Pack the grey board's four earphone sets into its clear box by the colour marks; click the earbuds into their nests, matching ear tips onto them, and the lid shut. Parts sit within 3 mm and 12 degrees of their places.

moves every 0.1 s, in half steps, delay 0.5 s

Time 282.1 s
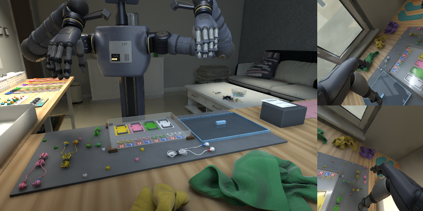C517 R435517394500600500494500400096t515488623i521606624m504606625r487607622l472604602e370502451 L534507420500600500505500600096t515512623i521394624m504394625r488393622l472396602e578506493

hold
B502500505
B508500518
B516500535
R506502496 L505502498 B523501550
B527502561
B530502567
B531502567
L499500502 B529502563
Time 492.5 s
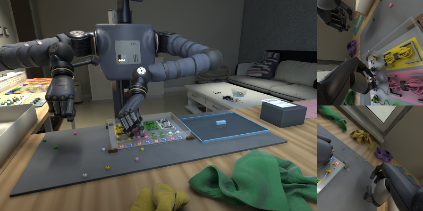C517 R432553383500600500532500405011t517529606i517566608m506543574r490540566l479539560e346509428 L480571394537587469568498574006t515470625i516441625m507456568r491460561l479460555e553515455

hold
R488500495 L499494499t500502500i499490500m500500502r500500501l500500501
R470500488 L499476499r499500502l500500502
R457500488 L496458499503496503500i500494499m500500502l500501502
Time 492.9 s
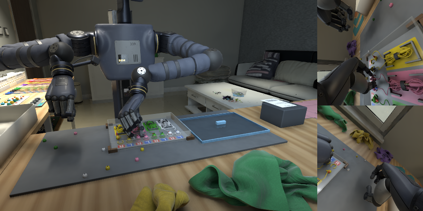C517 R432553383500600500532500405011t517529606i517566608m506543574r490540566l479539560e346509428 L480571394537587469568498574007t515470625i515439626m507456568r491460561l479460555e553515455

R456500489 L494448500508490512500i500503500m500500502r499500502l500501502
R468500490 L489456503517478526500i500505500m500500502r500500502l500500502
R486500495 L483474504526462543500i500505500m499500502r500500502e501504501
L478490504531452558500m499500502r500500502
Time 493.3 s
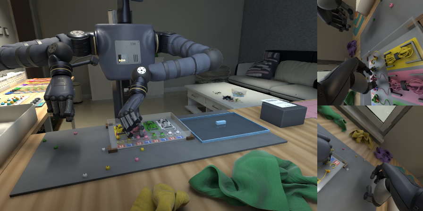C517 R431553382500600500532500405011t517529606i517566608m506543574r490540566l479539560e346509429 L480570394537588469568498573011t515470625i515432626m507456569r491460562l479460556e553515455

L478496504528450564500l501500501
L479500508522450564500m500500502
L481502509518452563500
L481502509514458556500
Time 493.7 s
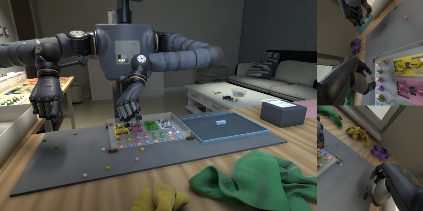C517 R423553380500600500532500405011t517529606i517566608m506543574r490540566l479539560e340507434 L478561395527594481559500581012t515472625i515433626m507456572r490460564l478461558e554512455

L488502508509468541500
L493502505505482524500
L496500502502494510500
L499500501500498503500
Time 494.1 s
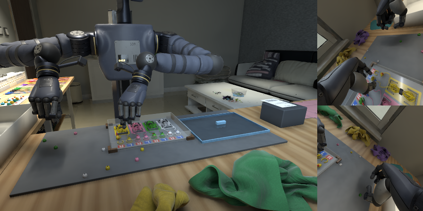C517 R423553380500600500532500405011t517529606i517566608m506543574r490540566l479539560e340507434 L471561397484599502524502597011t515472625i515434626m506456574r490460566l479461560e555520458

hold
hold
hold
hold
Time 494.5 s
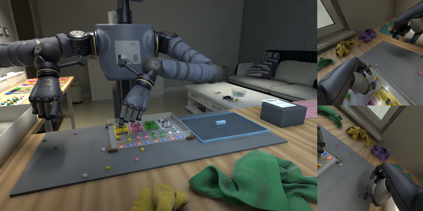C517 R423553380500600500532500405011t517529606i517566608m506543574r490540566l479539560e340507434 L468561398458591502505500600011t515472625i515434626m506456574r490460566l479461560e557530464

hold
L488512486
L479524475
L482534481
L493538490e492512500
L499538499e497512506
L501534501
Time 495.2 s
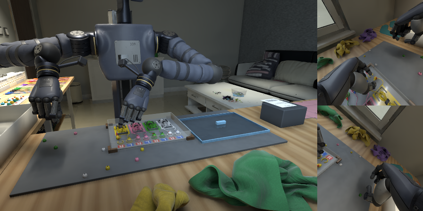C517 R423553380500600500532500405011t517529606i517566608m506543574r490540566l479539560e340507434 L468561398458591502504500600011t515472625i515434626m506456574r490460566l479461560e557531465

L501522501
hold
hold
hold
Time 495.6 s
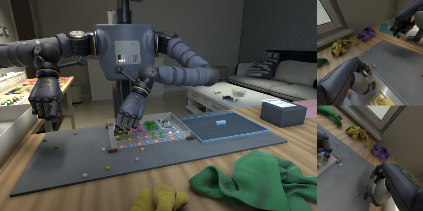C517 R423553380500600500532500405011t517529606i517566608m506543574r490540566l479539560e340507434 L464567394458591502504500600011t515472625i515434626m506456574r490460566l479461560e553533463

Lt500495500i500506500
hold
Lt500494500i501507500
Lt500495500i501506500
